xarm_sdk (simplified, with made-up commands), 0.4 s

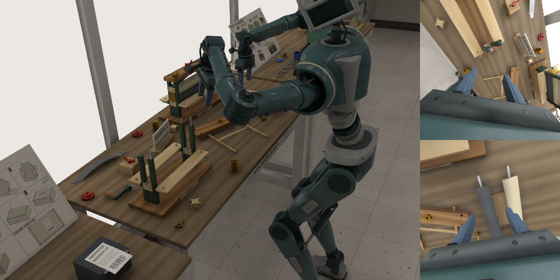R 507 -229 138, 2 0 -100, -4 -100 0, 68. L 394 318 307, 24 0 -97, 75 -64 19, 58. Base. Camera -380 1523 986, 46 -73 -51, -86 -51 -5
right.set_servo_cartesian([506.8, -228.6, 138.4, 180.0, -1.3, -2.5])
right.set_gripper_position(525)
left.set_servo_cartesian([394.5, 317.6, 306.8, 169.0, -8.7, 51.1])
left.set_gripper_position(447)
base.move(0.0, 0.0, 0.0)

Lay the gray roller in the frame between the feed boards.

right.set_servo_cartesian([526.2, -213.6, 111.7, 179.9, 0.3, 0.2])
left.set_servo_cartesian([394.4, 317.8, 306.9, 169.0, -8.7, 51.1])
base.move(0.1, -0.2, 0.0)
